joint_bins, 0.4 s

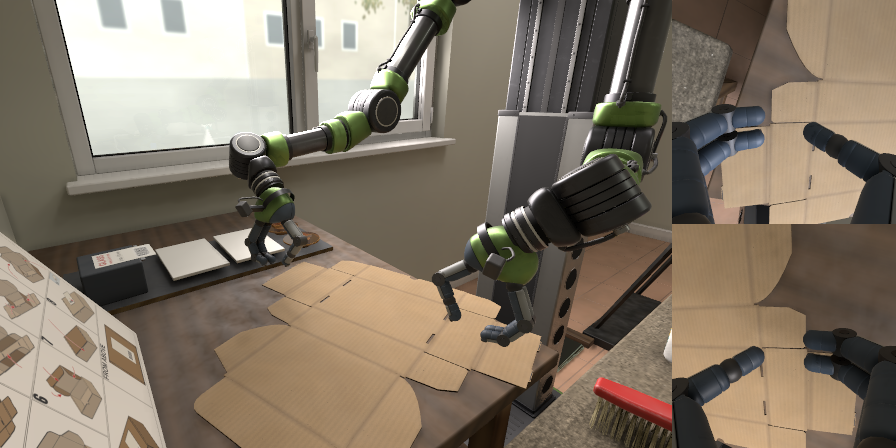R joints 2 31 52 51 -94 61, 653 -115 93, 16 26 -95, 37 -91 -19, 33, tips 0 -25 129, 12 24 131, -12 24 131. L joints 16 -1 97 51 -83 85, 528 238 94, 29 -10 -95, 28 -94 18, 32, tips 0 25 130, 12 -24 130, -12 -24 130. Torso joints 730. Base. Camera 926 486 410, -54 -77 -34, -82 58 -2

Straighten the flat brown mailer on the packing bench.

128 127 131 128 126 130 67 128 128 128 128 128 128 128 128 128 128 128 130 128 126 130 67 128 128 128 128 128 128 128 128 128 98 128 128 128
